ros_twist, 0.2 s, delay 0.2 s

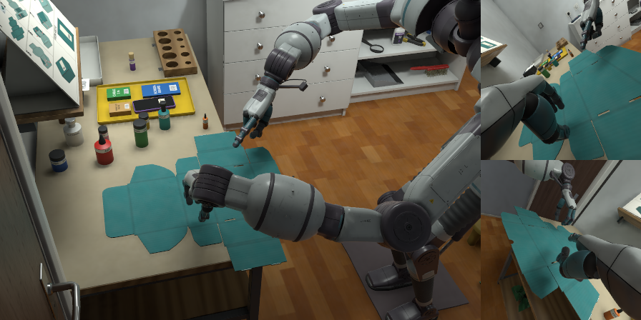R 649 -178 855, 17 12 -98, 77 60 21, 0, tips 45 101 108, 37 177 119, 7 50 81. L 880 106 877, 9 -10 -99, -12 99 -11, 41, tips 21 -27 153, 30 -88 154, 6 -89 154. Base. Camera 1041 1091 1913, -20 -73 -66, -97 25 2

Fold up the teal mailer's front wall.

right_twist: {linear: {x: -0.183, y: 0.147, z: -0.128}, angular: {x: 0.24, y: -0.22, z: 0.41}}
right_gripper: {position: 0.000}
right_thumb: {thumb_x: 0.000, thumb_y: 0.000, thumb_z: 0.000}
right_index: {index_x: 0.000, index_y: 0.000, index_z: 0.000}
right_middle: {middle_x: 0.000, middle_y: 0.000, middle_z: 0.000}
left_twist: {linear: {x: 0.005, y: -0.075, z: -0.061}, angular: {x: 0.22, y: 0.08, z: -0.99}}
left_gripper: {position: 0.040}
left_thumb: {thumb_x: 0.000, thumb_y: 0.000, thumb_z: 0.000}
left_index: {index_x: 0.000, index_y: 0.000, index_z: 0.000}
left_middle: {middle_x: 0.000, middle_y: 0.000, middle_z: 0.000}
cmd_vel: {linear: {x: 0.000, y: 0.000}, angular: {z: 0.00}}
